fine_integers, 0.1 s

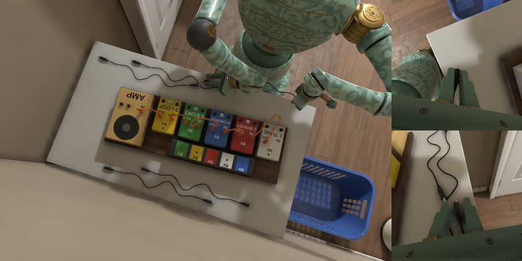R 429 -169 827, 13 -81 -57, -99 -17 1, 23. L 378 209 858, 7 13 -99, 90 -43 1, 10. Base. Camera 822 -42 1944, -16 -7 -98, -43 90 0
42919,-16942,82712,18014,-15145,9300,2321,37751,20880,85832,-25915,-16305,-1946,981,0,0,0

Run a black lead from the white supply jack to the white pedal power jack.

43056,-17116,82264,18046,-15161,9288,2321,37757,20873,85837,-25918,-16305,-1949,37,0,-9,-3
